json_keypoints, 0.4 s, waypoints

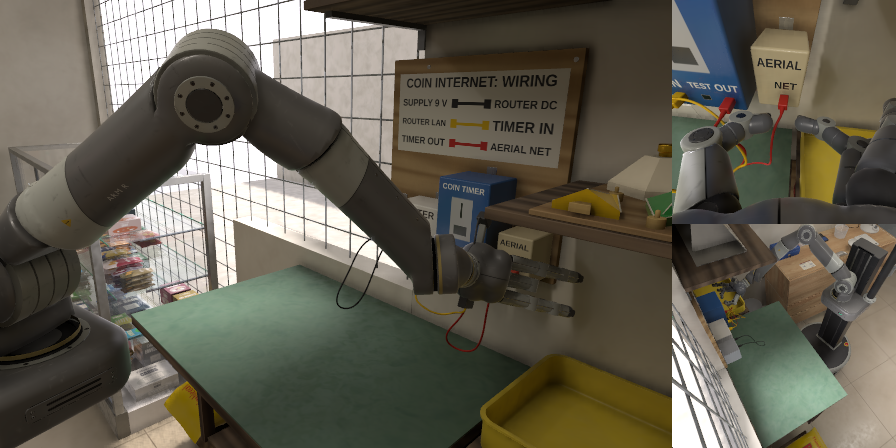R 696 -480 1045, 93 -14 -34, -15 -99 0, 27, tips 0 -26 158, 30 124 157, 0 24 160, -30 125 157. Camera -170 -693 1384, 79 55 -27, 58 -82 0
{"arm": {"points": [584.2, -463.4, 1085.6, 699.2, -457.1, 1044.6, 692.2, -503.3, 1044.5], "thumb": [0.0, -26.1, 157.8], "index": [30.3, 124.3, 157.0], "middle": [0.0, 23.9, 160.0], "ring": [-30.3, 124.9, 156.8]}}

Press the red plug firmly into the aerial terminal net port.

{"arm": {"points": [477.1, -400.3, 1098.8, 592.0, -393.8, 1057.9, 585.2, -439.7, 1057.8], "thumb": [0.0, -26.6, 158.4], "index": [30.3, 124.4, 156.8], "middle": [0.0, 23.6, 159.8], "ring": [-30.3, 124.9, 157.0]}}
